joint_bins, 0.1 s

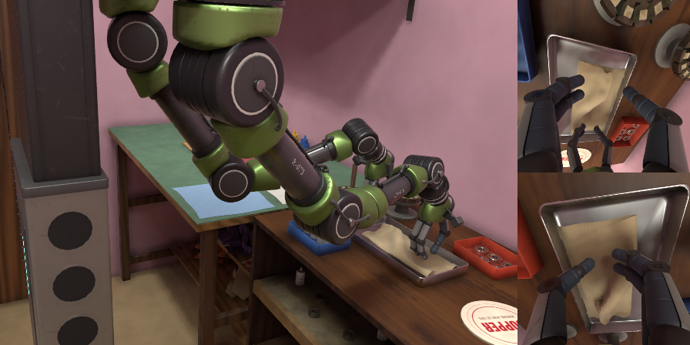R joints -15 38 60 -11 -59 -162, 741 -67 843, 0 0 -100, -100 1 0, 25, tips 0 -22 145, 12 20 146, -12 21 147. L joints -13 28 84 -18 -63 -157, 726 110 903, 21 0 -98, 97 15 21, 55, tips 0 37 145, 12 -35 147, -12 -36 147. Torso joints 586. Base. Camera -206 -837 1445, 46 82 -35, 88 -47 6

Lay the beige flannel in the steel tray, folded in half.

128 127 132 128 125 127 51 128 128 128 128 128 128 128 128 128 128 128 128 128 128 128 112 128 128 128 128 128 128 128 128 128 128 128 128 128
